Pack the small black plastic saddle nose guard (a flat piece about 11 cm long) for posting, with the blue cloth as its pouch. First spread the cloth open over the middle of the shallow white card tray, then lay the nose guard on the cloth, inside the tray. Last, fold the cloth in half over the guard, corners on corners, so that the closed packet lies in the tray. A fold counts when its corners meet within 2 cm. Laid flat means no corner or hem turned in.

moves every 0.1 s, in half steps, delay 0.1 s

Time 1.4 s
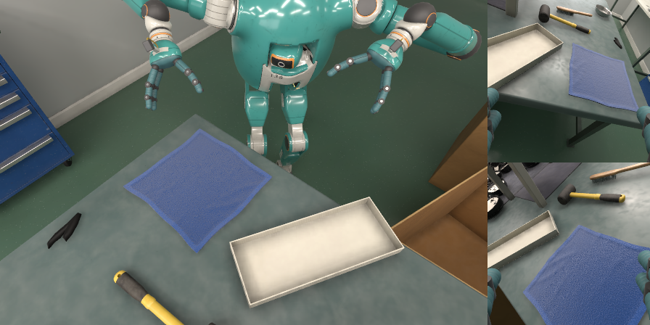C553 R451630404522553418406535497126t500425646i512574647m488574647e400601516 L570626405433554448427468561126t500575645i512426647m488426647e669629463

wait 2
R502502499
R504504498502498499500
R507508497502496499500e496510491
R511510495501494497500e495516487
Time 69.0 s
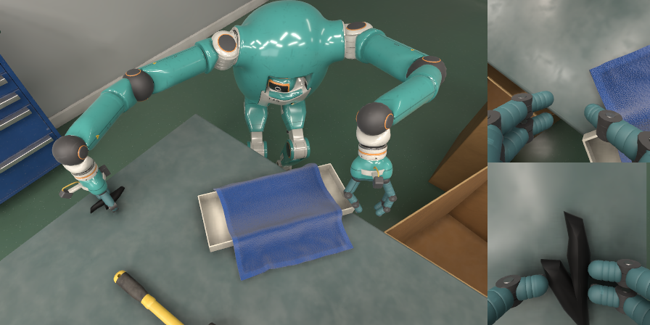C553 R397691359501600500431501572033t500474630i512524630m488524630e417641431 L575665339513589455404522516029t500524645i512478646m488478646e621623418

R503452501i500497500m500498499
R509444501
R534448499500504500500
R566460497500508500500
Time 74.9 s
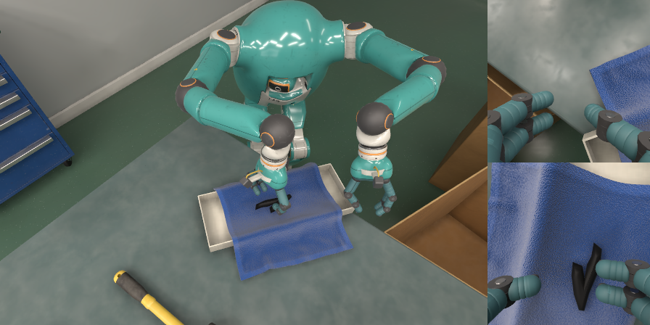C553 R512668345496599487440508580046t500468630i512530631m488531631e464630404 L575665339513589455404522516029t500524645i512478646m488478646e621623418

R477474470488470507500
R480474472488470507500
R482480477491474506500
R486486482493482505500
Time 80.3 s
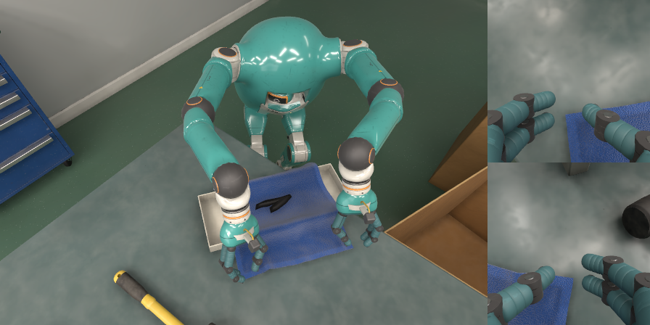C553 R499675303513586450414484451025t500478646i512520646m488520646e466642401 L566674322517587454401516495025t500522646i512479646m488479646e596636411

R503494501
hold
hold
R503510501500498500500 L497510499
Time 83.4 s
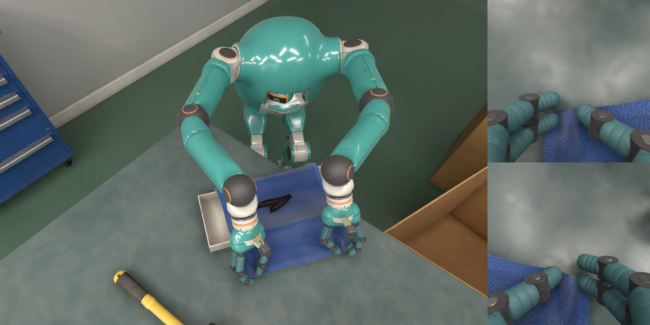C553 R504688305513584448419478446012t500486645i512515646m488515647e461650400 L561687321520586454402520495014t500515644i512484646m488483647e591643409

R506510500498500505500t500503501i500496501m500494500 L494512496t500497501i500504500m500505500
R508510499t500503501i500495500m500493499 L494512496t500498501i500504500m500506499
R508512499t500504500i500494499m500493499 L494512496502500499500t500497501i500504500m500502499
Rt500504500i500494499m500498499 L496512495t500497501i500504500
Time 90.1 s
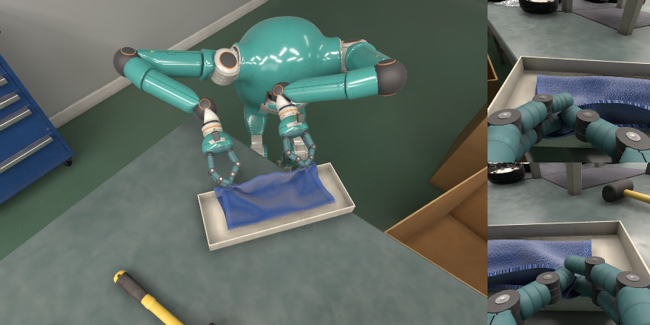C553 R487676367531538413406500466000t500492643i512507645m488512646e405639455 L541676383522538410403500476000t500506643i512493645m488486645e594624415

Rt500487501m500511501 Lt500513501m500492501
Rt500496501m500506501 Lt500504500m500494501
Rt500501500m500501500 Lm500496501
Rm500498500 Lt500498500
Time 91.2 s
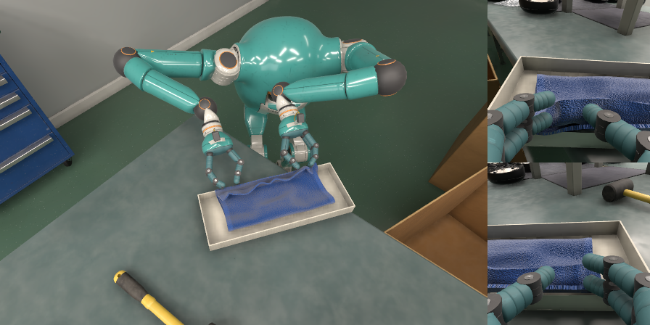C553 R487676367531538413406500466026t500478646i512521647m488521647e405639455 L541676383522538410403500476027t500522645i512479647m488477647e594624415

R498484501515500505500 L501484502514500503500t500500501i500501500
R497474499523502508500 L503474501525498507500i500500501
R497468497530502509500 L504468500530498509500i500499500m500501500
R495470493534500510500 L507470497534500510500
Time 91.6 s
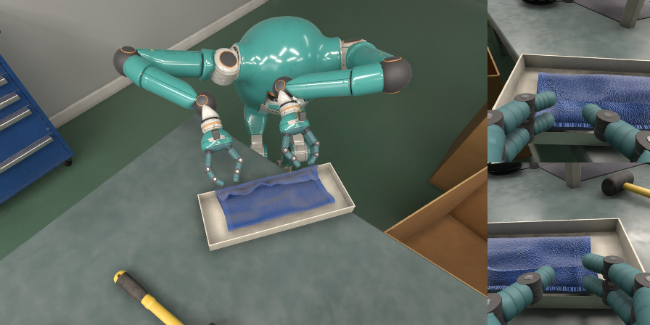C553 R486673367529547417406500467026t500478646i512521647m488521647e406638455 L541673383522548415403500475025t500522646i512480647m488479646e598622416

R498478490534500510500 L510476492534500510500
R501486487535500512500 L510484487534498510500t500500499
R501490487537502511500 L507490486534498510500
R501494487537502511500e533502437 L508492488535500512500
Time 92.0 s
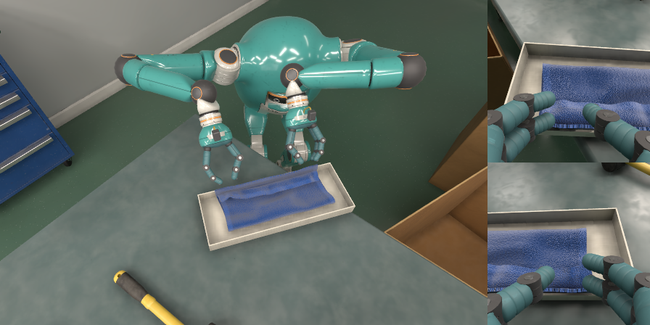C553 R485668364523571434405501468026t500478646i512521647m488521647e411640442 L543668382518572433404499474025t500522646i512479646m488479646e608621417

R500494485535502512500 L510494487535500512500
R501494480533500512500 L511494485534500510500
R501496480534500510500 L510496483534498510500
R501498480534502510500 L512498482534498510500
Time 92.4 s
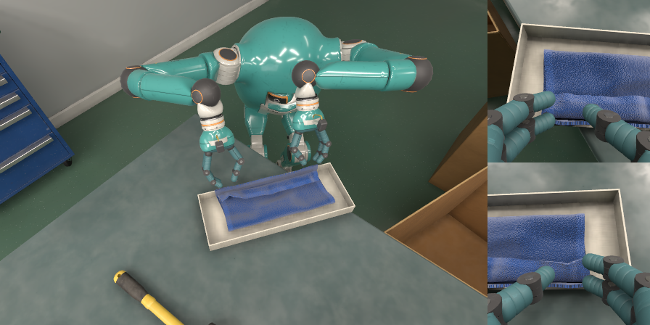C553 R485667361517586452405501469026t500478646i512521647m488521647e418640431 L545667379513586451404499473026t500522645i512479646m488479646e612623417

R500498478533502512500 L512498482534500510500
R500498478533502512500 L512498482534500510500
R500498478533502512500 L510498481534498510500
R501500480530502509500 L508498484529498508500
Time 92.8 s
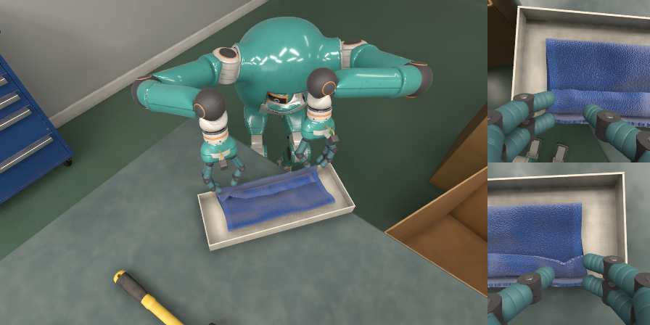C553 R485667358509597476405501470026t500478646i512521647m488520647e429639419 L547667376506597476404499472026t500522645i512479646m488479646e613626416

R501500487523500508500e545484473 L508498488522500506500
R500500494513500505500e527482487 L506500493512500504500
L501500497504500500500
R499500498
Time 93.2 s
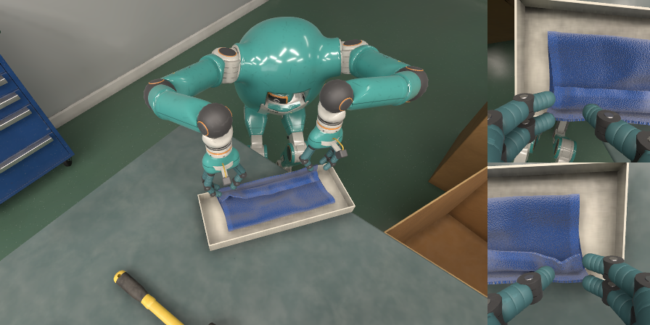C553 R485667355502600494404500471026t500478646i512521647m488520647e439636412 L549667374501600493404499471026t500522645i512479646m488479646e610629415

hold
hold
R502500495496498500500 L505502496495502498500
R504502488488496498500 L509504490491504495500
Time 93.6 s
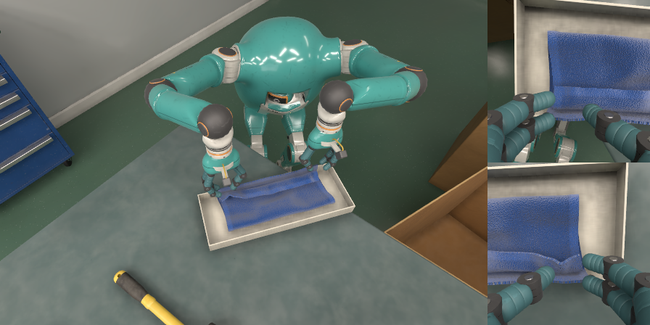C553 R485667355502600494404500471026t500478646i512521647m488520647e439636412 L549667374502600493404500471026t500522645i512479646m488479646e610629415

R505506481482492499500 L512506482485508491500
R507508474476488499500 L515508474478512489500e511488506
R508510471473488498500 L517510472475514486500e516490508
R508510471471488499500 L519510473475514486500
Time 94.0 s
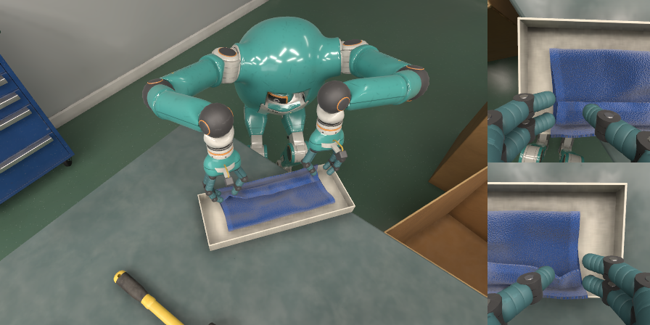C553 R486668350504598479407496464026t500478646i512521647m488520647e436638414 L552668369508598480403503478026t500522645i512479646m488479646e612627416

R507510469471488499500 L519510473475514486500
R507508469472488496500 L519510473475514486500
R508508471472486496500 L519512473477514486500
R508510471471486499500 L519512473477512486500
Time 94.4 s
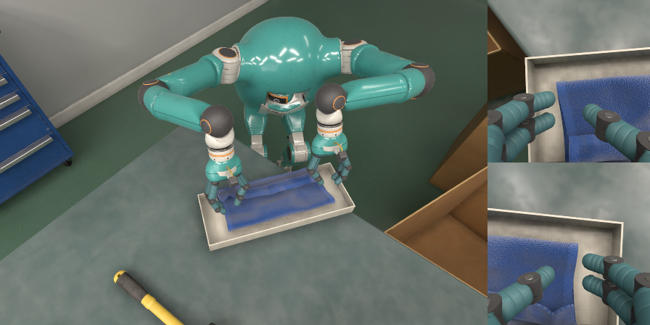C553 R488670343508592462410491458026t500478646i512521647m488520647e433640416 L556670363514592463401510486026t500522645i512479646m488479646e615627416

R507510474476490499500 L515510474478510489500
R506506478482492499500 L511506480484510492500
R502504488488496498500 L508504488491506495500
R500502496
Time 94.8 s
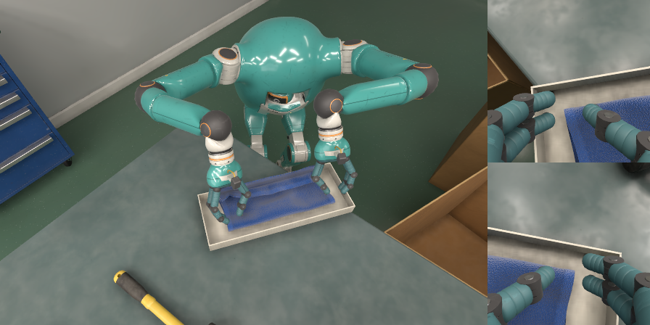C553 R490672337513583447414483452026t500478646i512521647m488520647e429643418 L559672357518583448402517494026t500522645i512479646m488479646e618628417

hold
hold
R503514503 L496512502
R508528503 L492528501
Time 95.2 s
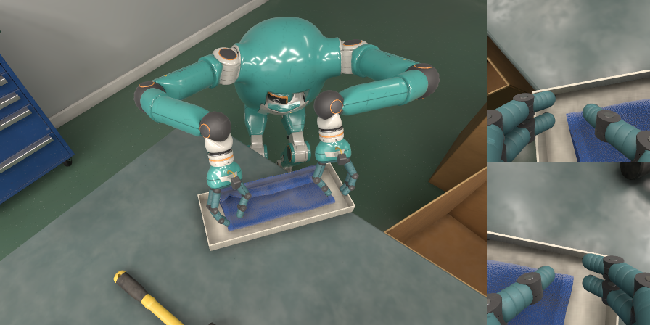C553 R490672337514583446414483453026t500478646i512521647m488520647e429643418 L559672357518583447402517494026t500522645i512479646m488479646e618628417

R512542504 L485542500
R516548507 L482550499
R514546507 L483544500
R510532504 L489532500
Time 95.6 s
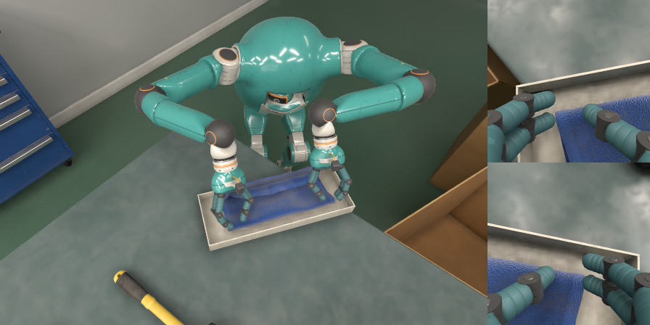C553 R492680338514583446414483452026t500478646i512521647m488520647e429646418 L557680357518583447402517494026t500522645i512479646m488479646e617632415

R505518502 L494516500
Lt500498500i500501500m500501500
Lt500495499i500504499m500504499
Lt500492498i500506499m500506499
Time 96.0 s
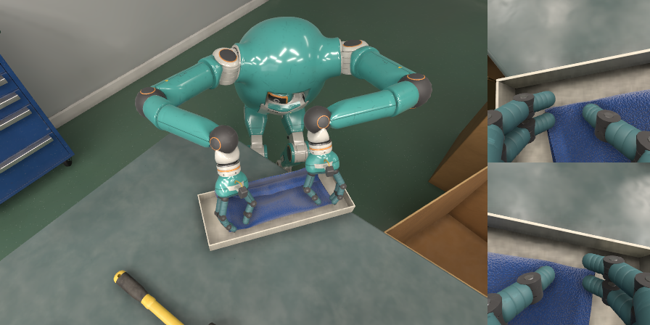C553 R494685338514583446414483452026t500478646i512521647m488521647e429648417 L555685357518583447402517494025t500522645i512479646m488480646e615634414

Lt500494498
Lt500497500i500502500
Lm500501500
L500502500t500502501
R501502497 L501504497
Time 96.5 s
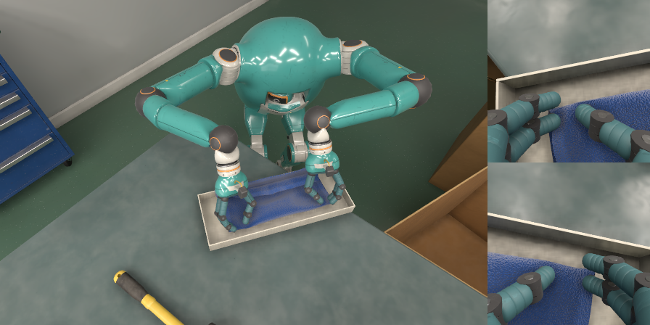C553 R494685338514583446414483452026t500478646i512521647m488521647e428648418 L555685357518583447402517494013t500515644i512484645m488485645e615634414

R501504497 L501506497
R501506497 L500506496t500501501i500499501m500499501
R501506497 L500506496
R501506497 L503506497t500501501
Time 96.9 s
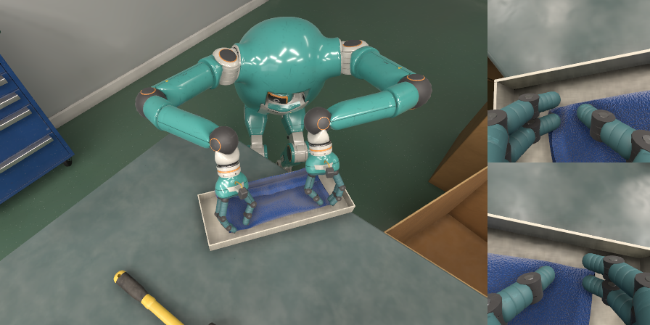C553 R494685338514583446414483453026t500478646i512521647m488521647e429648417 L555686356518583447402517494016t500517645i512483646m488485646e615635414

R501504497 L503506497
hold
Rt500501500
hold
hold
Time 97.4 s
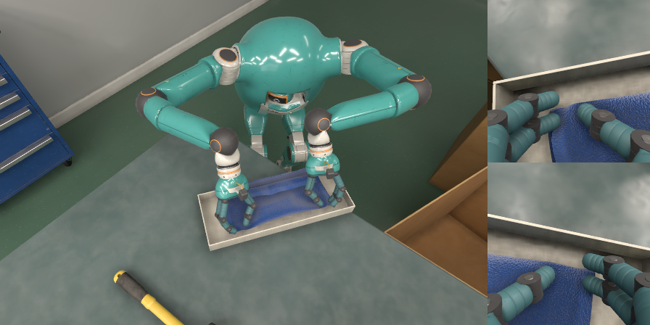C553 R494686338514583446414483452025t500479646i512521647m488521647e429648417 L555686356518583447402517494016t500517645i512483646m488485646e616635414

hold
R501504497 L501506497
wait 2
R498504496 L501508497
hold
R501504497t500499500
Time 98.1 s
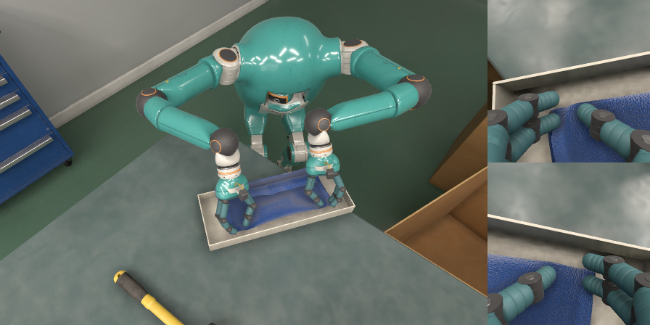C553 R494686337514583446414483452025t500479646i512521647m488520646e429648417 L555686356518583447402517494016t500517645i512483646m488485646e615635414

Rm500501500
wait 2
R502504499499500503500t500504500i500495500m500496500 L499506498499500498500t500495498i500505498m500503499
R504506500498500505500 L497508497500500494500t500486494i500512496m500511496
R508506499497500508500t500504500i500495500 L494508496501500491500t500477488i500519492m500518492
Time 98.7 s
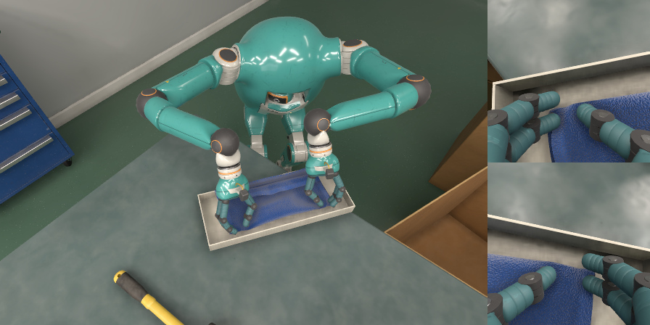C553 R494686337513583445414482453023t500480645i512519647m488520646e429648417 L555686356519583447402518494013t500515644i512485646m488485646e615635413

R508506499497500508500t500504500i500495500m500495500 L492506497501500491500t500477487i500519492m500521491
R507506501497500508500t500504500i500495500m500495500 L492506497501500491500t500483491i500514494m500518493
R507506501495500509500t500504501i500495500m500495500 L491506495501500491500
R508506499497500508500t500503501i500495500m500494500 L491506495501500493500t500485492
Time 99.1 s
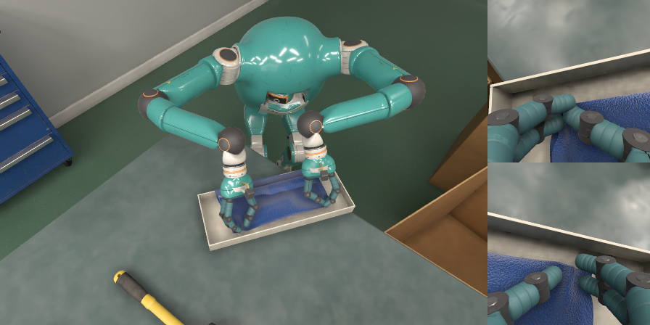C553 R496686338508581443415476453012t500485645i512513647m488516647e431648416 L554686355524581447403525494000t500504640i512498641m488490644e611635413

R508506499t500504501i500495500m500494500 L491508495t500485491m500519492
R506506500t500504501i500495500m500494500 L492508497t500484491i500510496
Rt500504500i500495500m500493499 L494508496i500510495
R504508498t500505500i500495500m500497499 Lm500520492
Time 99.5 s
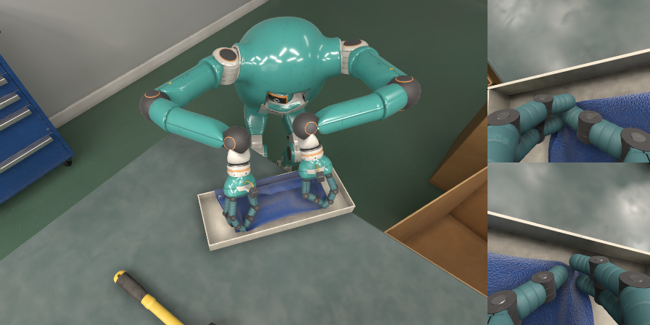C553 R497686338506581442416473453003t500491646i512508647m488514648e432648414 L553686355527581448404527493000t500503640i512498642m488490644e608635412

Rt500505500i500495500 L497508497i500511494m500521491
Rt500505500i500494500 Lt500484490
Rt500505500
R499506498t500510495i500492496m500488496
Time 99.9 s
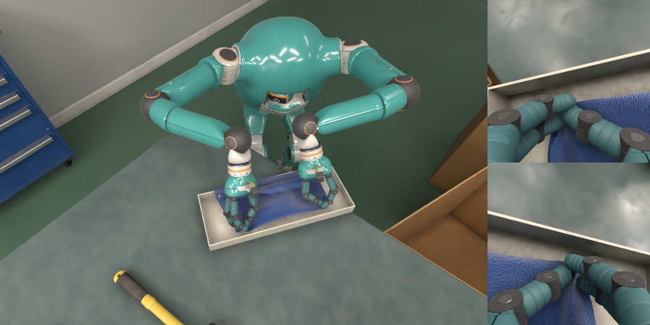C553 R498686338506581442416473453000t500495647i512503648m488515648e432648414 L552686355527581448404527493000t500503640i512498642m488490645e607635412

Rt500521487i500483490m500478491
Rt500529479i500476485m500471486
Rt500527482
Ri500479488
R501504497m500474487 L498506496
R502498495 L500500494
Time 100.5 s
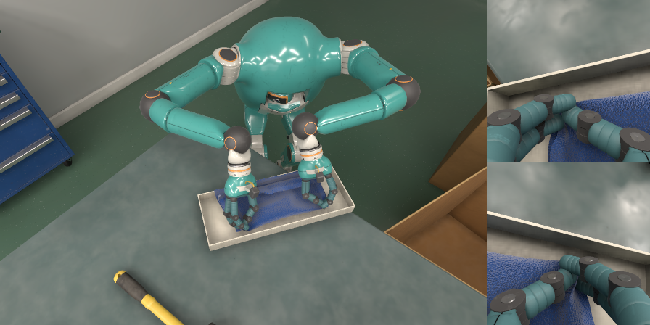C553 R497686338506581441416473453000t500499644i512500645m488512647e432648414 L552686355527581448404527493000t500503640i512498642m488490645e607635412

R503490490 L503494490
R503482486 L505486485
R504478483 L508480482
R505480481 L507480480t500483490
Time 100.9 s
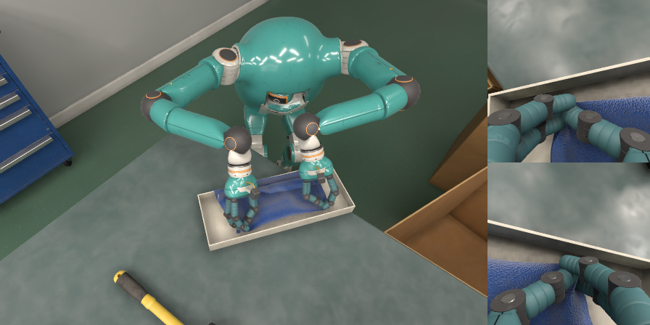C553 R498685336506581442416473453000t500499644i512499645m488512647e434648413 L553685353526581448404527494000t500503641i512498642m488491645e607634412

R505484481 L507486480
R502488484 L506492483
R503492490 L504494488i500511494m500521490
L502496495
